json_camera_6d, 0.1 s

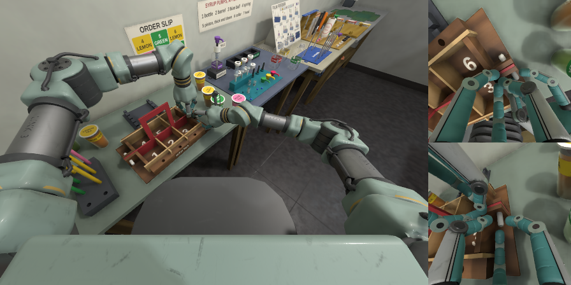R -76 -116 669, -78 -5 63, 60 26 76, 25, tips 0 -23 147, 17 10 147, -15 9 146. L -115 -133 642, -2 56 83, 69 -59 41, 5, tips 0 6 146, 18 2 149, -5 -6 146. Base. Head 0 54. Camera 512, 0 -59 -81
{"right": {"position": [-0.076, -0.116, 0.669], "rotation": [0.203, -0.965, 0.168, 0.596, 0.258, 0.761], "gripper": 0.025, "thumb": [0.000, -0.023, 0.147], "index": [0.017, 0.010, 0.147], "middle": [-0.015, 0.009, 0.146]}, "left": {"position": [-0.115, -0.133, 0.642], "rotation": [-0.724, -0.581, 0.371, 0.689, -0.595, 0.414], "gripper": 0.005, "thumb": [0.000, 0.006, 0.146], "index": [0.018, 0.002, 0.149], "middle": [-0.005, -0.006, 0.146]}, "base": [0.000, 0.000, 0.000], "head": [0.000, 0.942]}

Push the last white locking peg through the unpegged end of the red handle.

{"right": {"position": [-0.064, -0.106, 0.665], "rotation": [0.206, -0.963, 0.172, 0.594, 0.263, 0.760], "gripper": 0.027, "thumb": [0.000, -0.019, 0.147], "index": [0.017, 0.010, 0.147], "middle": [-0.022, 0.013, 0.147]}, "left": {"position": [-0.110, -0.118, 0.651], "rotation": [-0.717, -0.566, 0.406, 0.697, -0.581, 0.422], "gripper": 0.000, "thumb": [0.000, 0.003, 0.144], "index": [-0.001, 0.000, 0.144], "middle": [-0.002, -0.004, 0.144]}, "base": [0.000, 0.000, 0.000], "head": [0.000, 0.942]}
